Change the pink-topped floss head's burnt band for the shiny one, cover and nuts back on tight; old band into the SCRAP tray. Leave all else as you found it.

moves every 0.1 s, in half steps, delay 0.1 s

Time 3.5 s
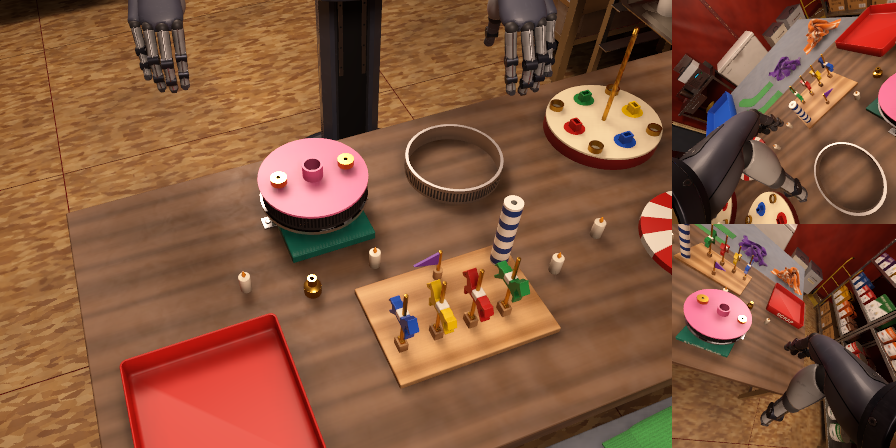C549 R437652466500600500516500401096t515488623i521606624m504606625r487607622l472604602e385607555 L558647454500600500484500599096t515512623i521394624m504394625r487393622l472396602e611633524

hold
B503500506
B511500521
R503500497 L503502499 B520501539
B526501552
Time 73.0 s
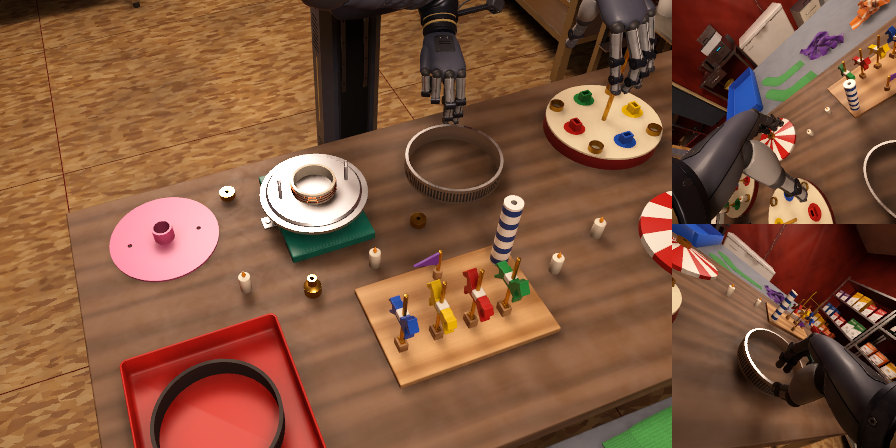C549 R547695482500593464502464407021t515529625i524565625m506565626r490540566l478539559e494624474 L591647452500600500464500593096t515512623i521394624m504394625r487393622l472396602e629633532

R500534500
R500526500
R500518500
hold
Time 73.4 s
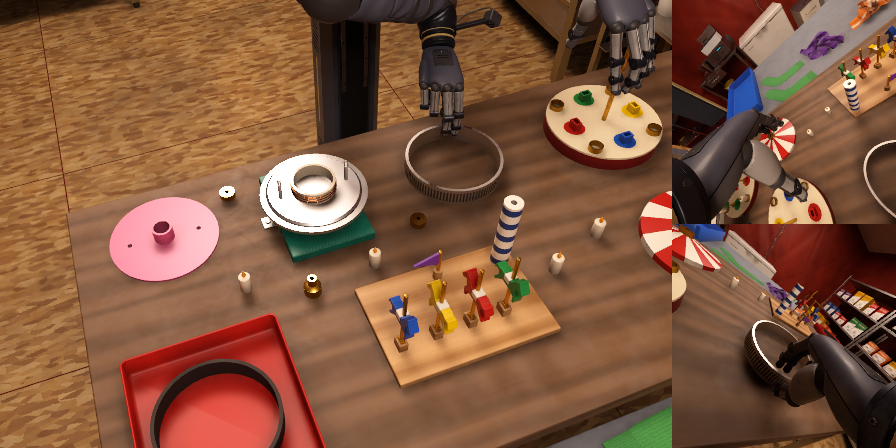C549 R547701482500593464502464407021t515529625i524565625m506565626r490540566l478539559e496629474 L591647452500600500464500593096t515512623i521394624m504394625r487393622l472396602e629633532

hold
hold
Rt500506500i500496500m500494500
hold
Rt500506500i500495500m500494500
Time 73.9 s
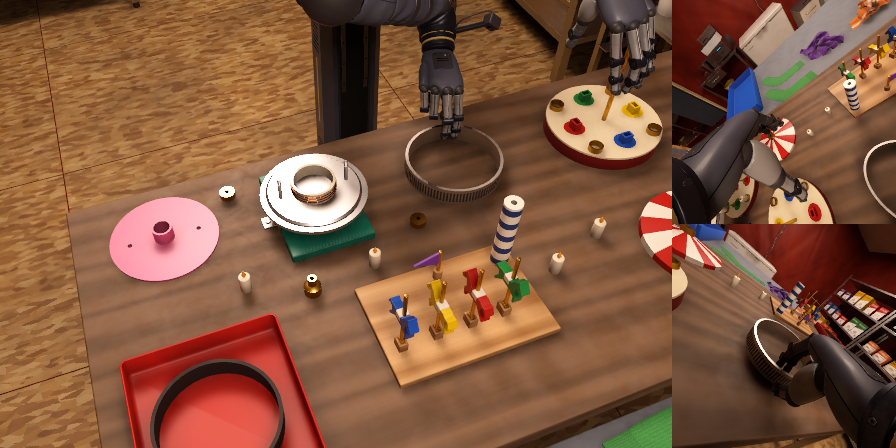C549 R547702482500593464502464407019t515530625i524564625m506564626r490540566l478539559e496629474 L591647452500600500464500593096t515512623i521394624m504394625r487393622l472396602e629633532

Rt500505500i500495500m500494500
Rt500505500i500495500m500494500
Rt500505500i500495500m500494500
Rt500500499i500495500m500495499
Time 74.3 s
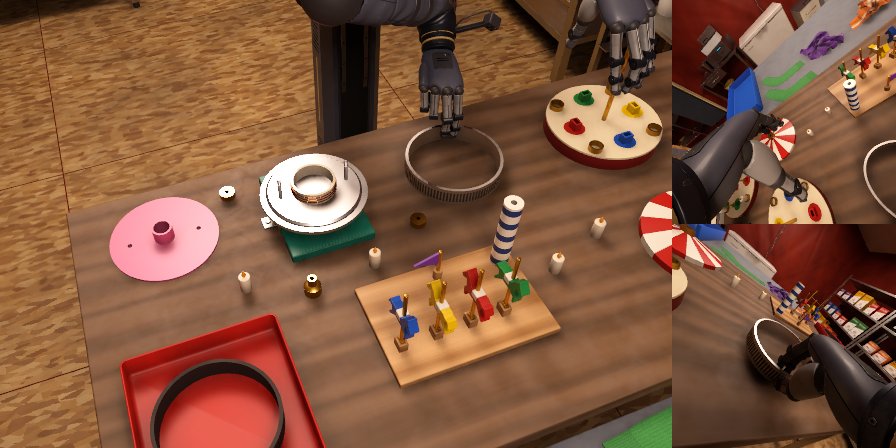C549 R547702482500593464502464407005t515537625i524557625m507555626r490540566l478539559e496629474 L591647452500600500464500593096t515512623i521394624m504394625r487393622l472396602e629633532

Rt500499499i500495500m500499499
Rt501513496i499496498m499493497
Rt504534485i496488494m498485492r500501498l501500498
Rt507549470i494480488m497477485r500500497
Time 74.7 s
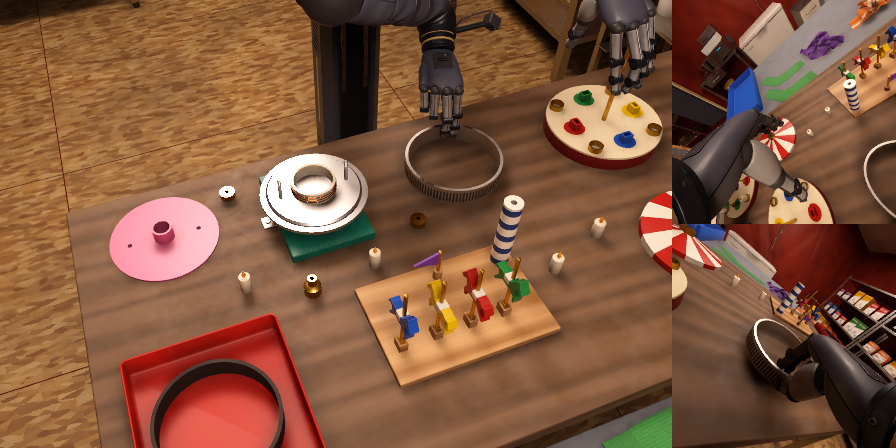C549 R547702482500593464502464407002t515536624i524553626m507553626r490540566l478539559e496629474 L591647452500600500464500593096t515512623i521394624m504394625r487393622l472396602e629633532

Rt509550466i494475486m496474482r500500497l501500497
Rt508548466r500500497
Rm496473481r500500497l500500498
Rr500500497l500500498
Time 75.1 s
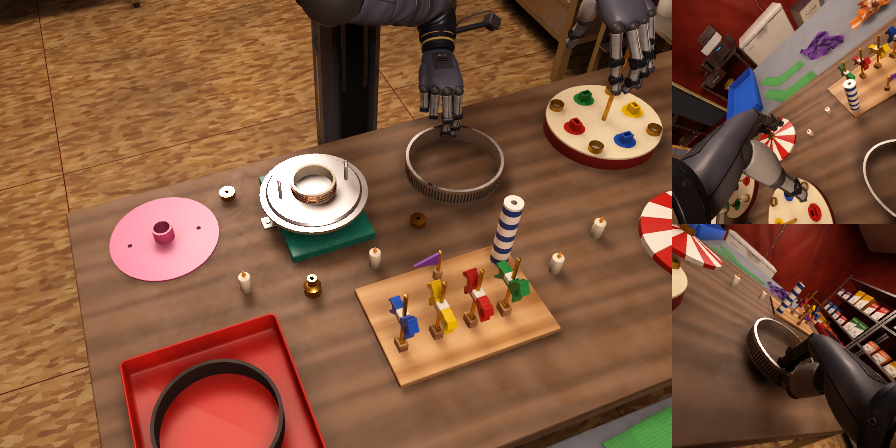C549 R547702482500593464502464407000t515541624i524554625m507554626r490540562l479539556e496629474 L591647452500600500464500593096t515512623i521394624m504394625r487393622l472396602e629633532

Rr500500497l500500498
hold
R495492498r500501497l500501498
R485482493501504498500
R471462487501508498500e469470497
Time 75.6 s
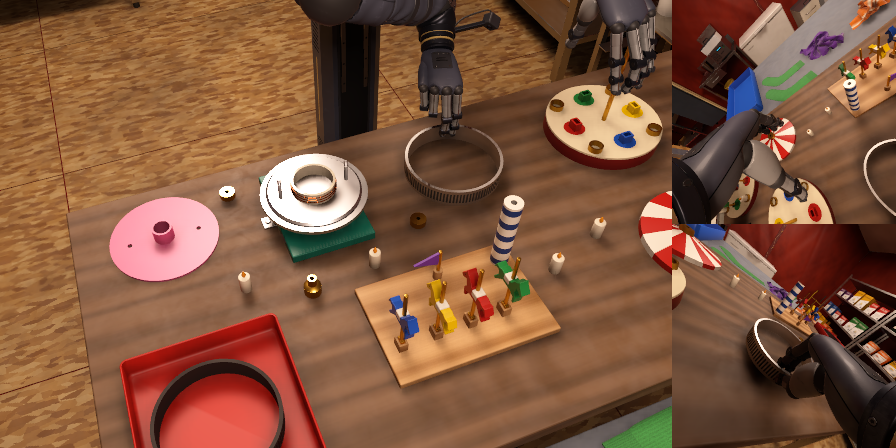C549 R547701482500593464502464407000t515542624i524554625m507554626r490541558l479540553e496629474 L591647452500600500464500593096t515512623i521394624m504394625r487393622l472396602e629633532

R453440477500514500500t508546467i494474485r499501499l500501498e450454495
R442422469499518502500e436432502
R436416467499518502500e434400520
R434422466498520499500m497472480r500501499e435384537
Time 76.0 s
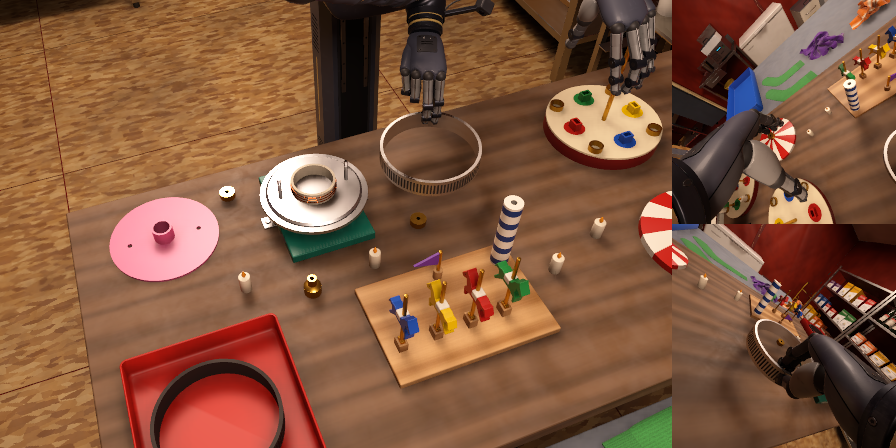C549 R536688476497594465492465407000t515542624i523554625m507554626r490542557l478541551e485619473 L591647452500600500464500593096t515512623i521394624m504394625r487393622l472396602e629633532

R428434465498522499500e429406536
R419454461499524502500e418450520
R410476453499526502500e413484507
R405492448500528500500e412500504
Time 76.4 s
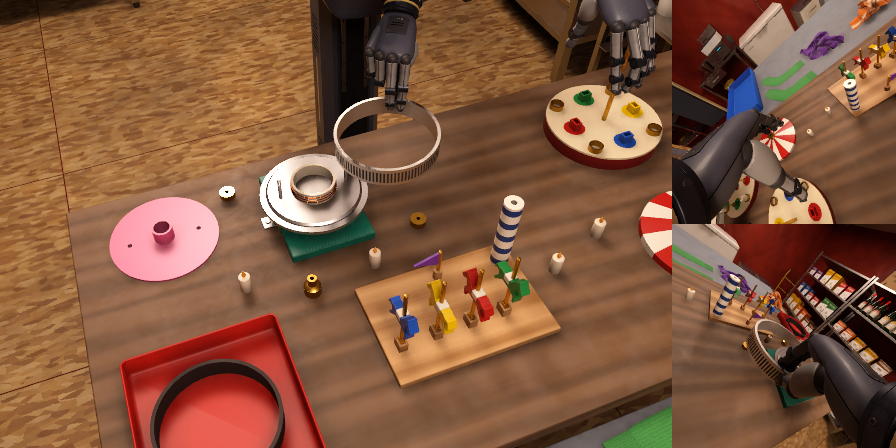C549 R520676469491594466477465409000t515542624i523554625m506554626r490542556l478541551e469601479 L591647452500600500464500593096t515512623i521394624m504394625r487393622l472396602e629633532

R407498449500530500500
R418508458499526502500
R437518469497518501500
R463532481497512501500
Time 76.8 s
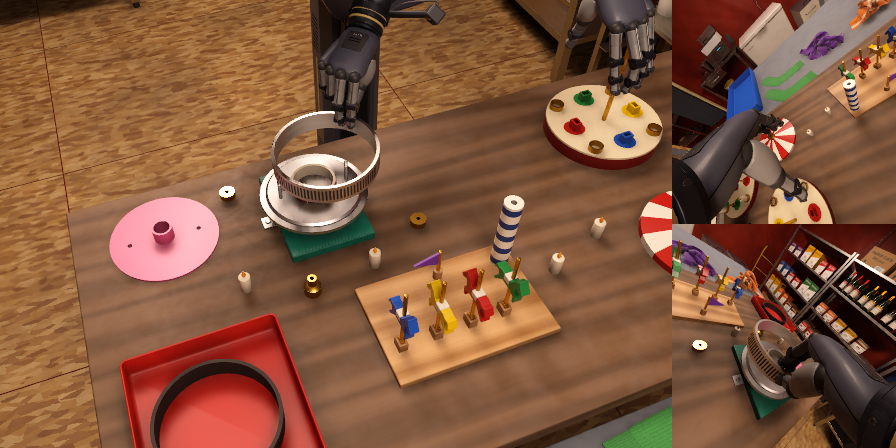C549 R500677459485594469459465416000t515542624i523554625m506554626r490542556l478541551e451603480 L591647452500600500464500593096t515512623i521394624m504394625r487393622l472396602e629633532

R484542491
R499540497e519518487
R502528501e518510490
R501514503
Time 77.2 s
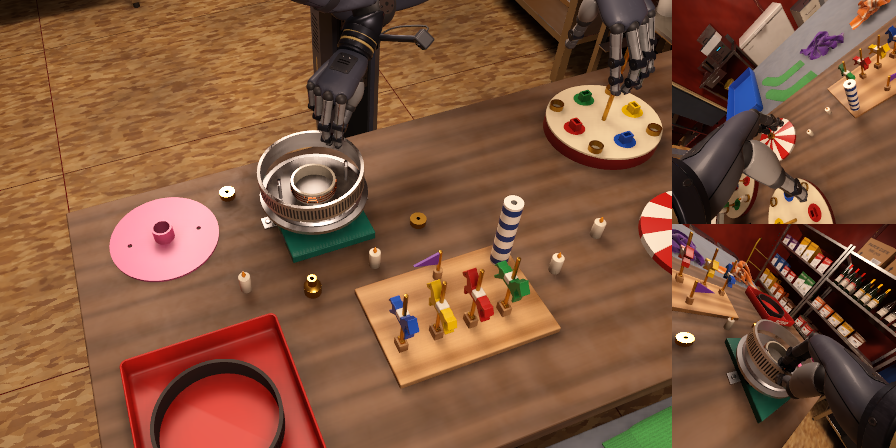C549 R497685457484594469456465417000t515542624i523554625m506554626r490542556l478541551e449608477 L591647452500600500464500593096t515512623i521394624m504394625r487393622l472396602e629633532

R499506502
hold
hold
Rt508546469r500501500
R502498501499500502500
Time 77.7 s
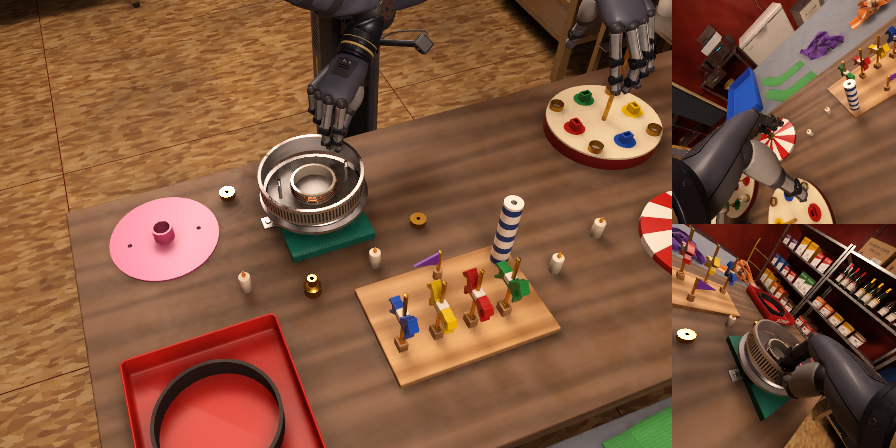C549 R497687457484594469456465417000t515542624i523554625m506554626r490542556l478541551e450609477 L591647452500600500464500593096t515512623i521394624m504394625r487393622l472396602e629633532

R504500502496500505500
R504504502
R504506502496500505500
R502508501497500503500
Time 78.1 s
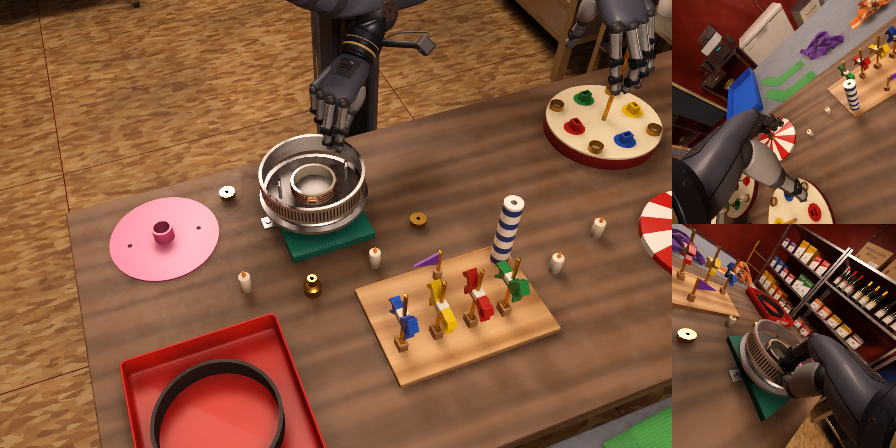C549 R498687457482593467457462418000t515542624i523554625m506554626r490543556l478541551e453609476 L591647452500600500464500593096t515512623i521394624m504394625r487393622l472396602e629633532

R501508503
R501508503
R499508502
R500508500
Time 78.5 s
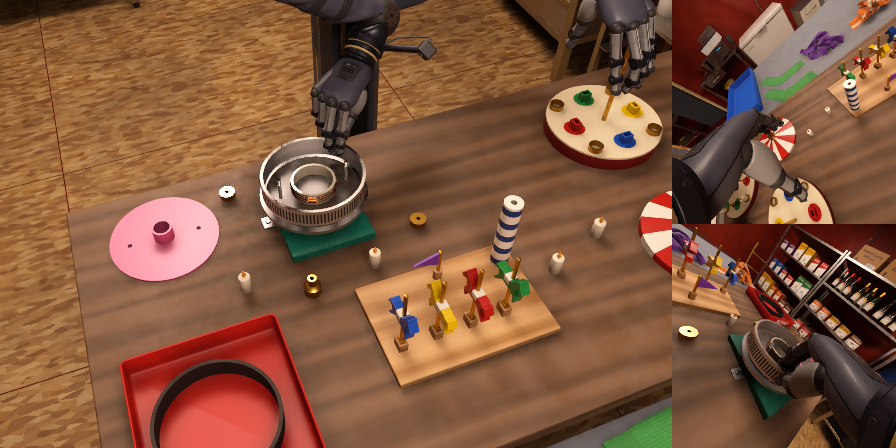C549 R498689457481592466458461418000t515542624i523554625m506554626r490543556l478541551e455610475 L591647452500600500464500593096t515512623i521394624m504394625r487393622l472396602e629633532

R500510500
R500508500
R500506500
R499504502
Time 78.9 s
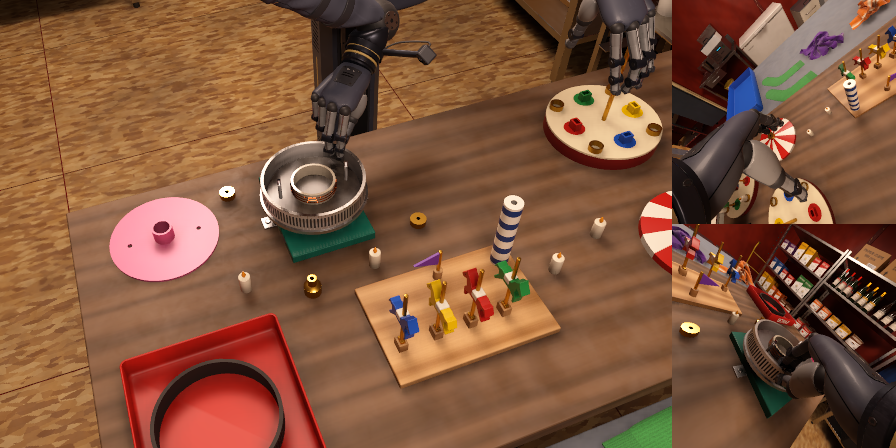C549 R498691457481592466458461418000t515542624i523554625m506554626r490543556l478541551e455612474 L591647452500600500464500593096t515512623i521394624m504394625r487393622l472396602e629633532

R499504502
hold
hold
R500500500
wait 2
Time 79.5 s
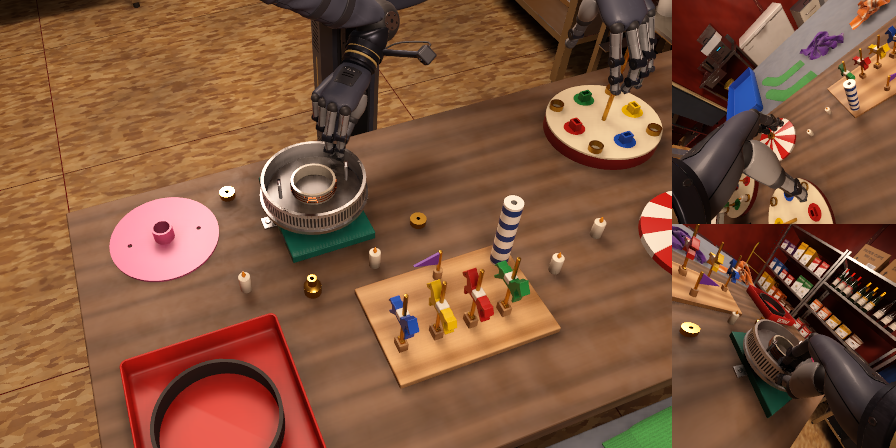C549 R498691457481592466458461418000t515542624i523554625m506554626r490543556l478541551e456612474 L591647452500600500464500593096t515512623i521394624m504394625r487393622l472396602e629633532

hold
R500498500t507545469m497472479
L500500500
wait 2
R500500500t505534481i496481490m498479486
Rt501511496i499494498m499493497
Rt500499500i500501500m500501500
Rt500498500i499502500m500502500
Rt500497499i499503499m500503499
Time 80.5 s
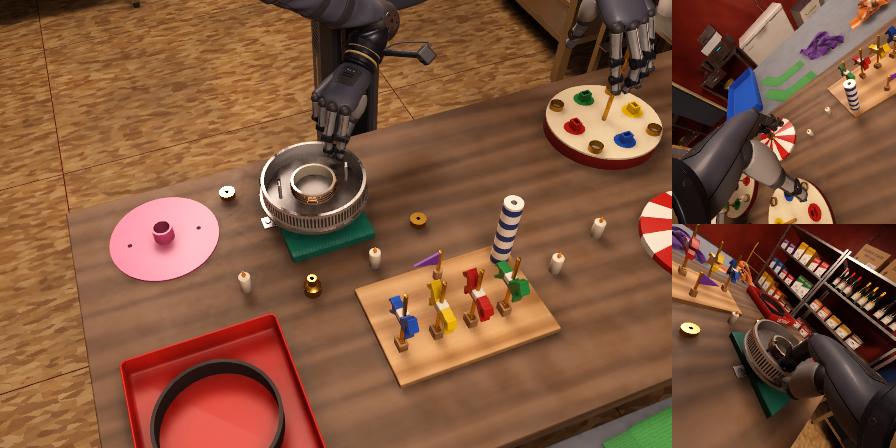C549 R498691457481592466457461418001t515539624i524556626m506555627r490543556l478541551e455612474 L591647452500600500464500593096t515512623i521394624m504394625r487393622l472396602e629633532

Rt500496499i499504499m500504499
Rt500491500i500509500m500508499r500500503l501498503
Rt500493501i501506501m500505500r500499504l500498505
Ri501501501r500498507l500499504
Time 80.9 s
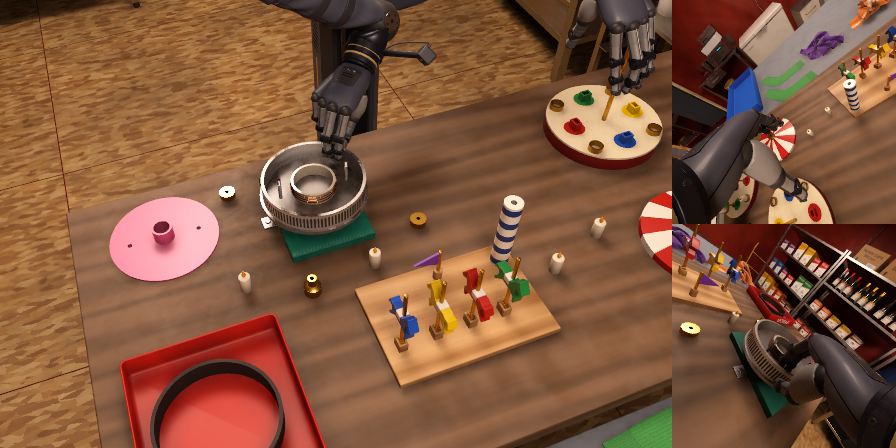C549 R498691457481592466458461418014t514533623i523563625m506562625r490543558l479540552e456612474 L591647452500600500464500593096t515512623i521394624m504394625r487393622l472396602e629633532

Rt501500501l500500502
Rr500500503l500500503
Rr500500502l500501503
Rr500500502l500500503
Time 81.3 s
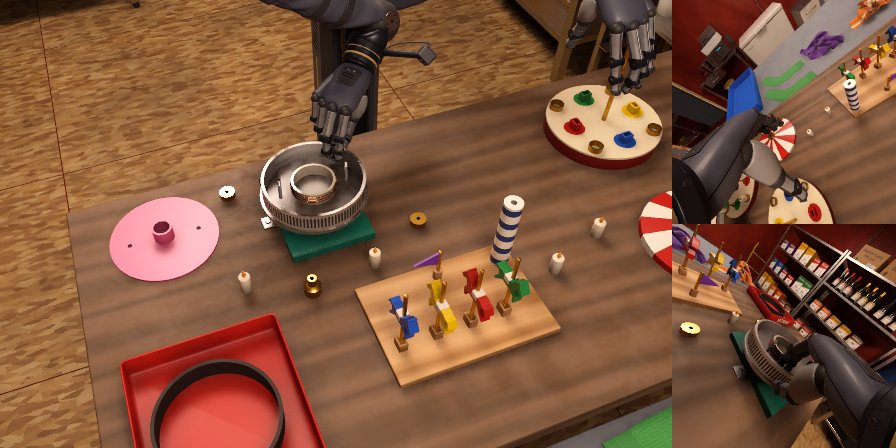C549 R498691457481592466458461418016t515531625i524562626m506563626r490541564l478539557e456612474 L591647452500600500464500593096t515512623i521394624m504394625r487393622l472396602e629633532

hold
Rr500499501
R499498502t500496500i500504500m500504500r500499501l501500501
R499492502t500487500i500513500m500512500
R500482500t500485500i500514500m500514500
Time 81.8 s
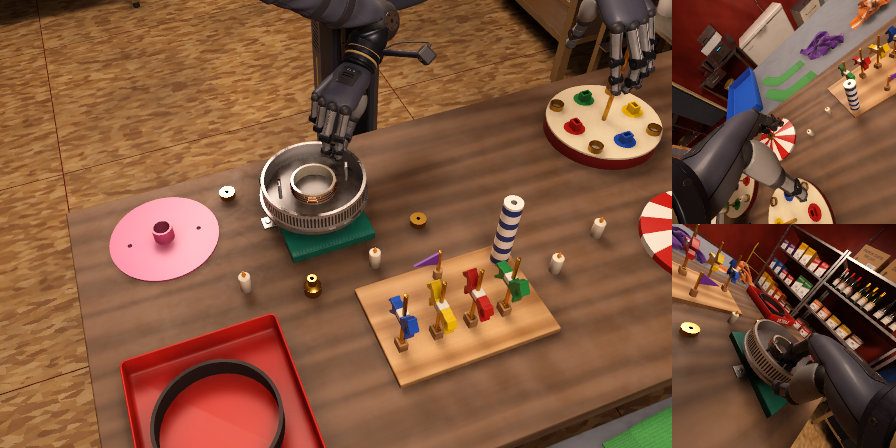C549 R498691457481592466458461418020t515530625i524564626m506565626r490540566l478540559e456612474 L591647452500600500464500593096t515512623i521394624m504394625r487393622l472396602e629633532

R500466500
R495452498500498500500l500499500
R480452491503494499500
R460462482506488496500
